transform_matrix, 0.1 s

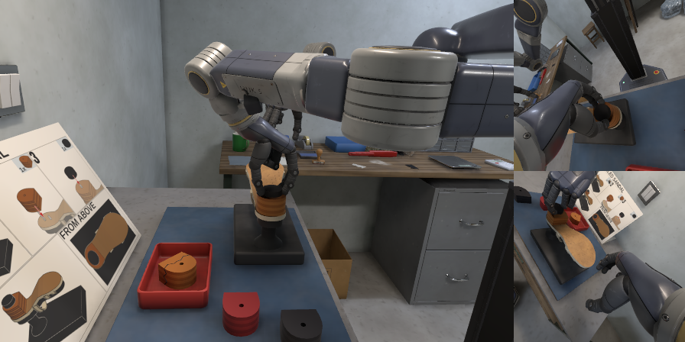R 405 -288 1079, 0 0 -100, 88 48 0, 66, tips 15 6 124, 24 87 125, 6 87 125, -10 40 66, -21 39 60. L 461 -27 1035, 1 0 -100, 94 35 1, 30, tips 15 -24 124, 24 -70 125, 6 -70 125, -10 -42 56, -22 -42 51. Base. Camera 538 547 1252, -8 -95 -31, -100 7 4
right matrix: -0.481 0.877 -0.003 0.405 0.877 0.481 0.002 -0.288 0.003 -0.002 -1.000 1.079; gripper: 0.066; thumb: 0.015 0.006 0.124; index: 0.024 0.087 0.125; middle: 0.006 0.087 0.125; ring: -0.010 0.040 0.066; little: -0.021 0.039 0.060
left matrix: -0.354 0.935 0.008 0.461 0.935 0.354 -0.004 -0.027 -0.007 0.006 -1.000 1.035; gripper: 0.030; thumb: 0.015 -0.024 0.124; index: 0.024 -0.070 0.125; middle: 0.006 -0.070 0.125; ring: -0.010 -0.042 0.056; little: -0.022 -0.042 0.051
base: 0.000 0.000 0.000

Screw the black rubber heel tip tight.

right matrix: -0.481 0.877 -0.004 0.405 0.877 0.481 0.003 -0.288 0.004 -0.002 -1.000 1.079
left matrix: -0.144 0.990 -0.002 0.462 0.990 0.144 0.002 -0.027 0.002 -0.002 -1.000 1.036; gripper: 0.015; thumb: 0.014 -0.037 0.121; index: 0.023 -0.062 0.124; middle: 0.006 -0.062 0.123
